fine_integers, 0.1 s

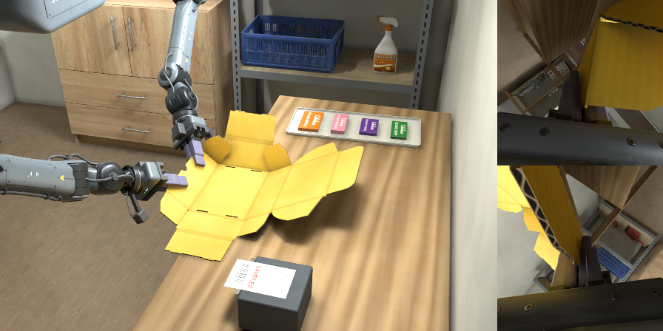R 291 -10 39, 50 74 -44, -66 1 -75, 7. L 295 92 36, 50 -74 -45, 67 0 75, 7. Base. Camera 806 -1051 784, -26 81 -52, 95 30 -2
29118,-966,3913,-16845,11288,-55,682,29541,9216,3643,16908,11283,37,702,0,0,0

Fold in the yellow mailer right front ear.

29153,-972,4009,-16827,11289,-80,0,29583,9201,3711,16861,11389,-27,18,0,-18,-2
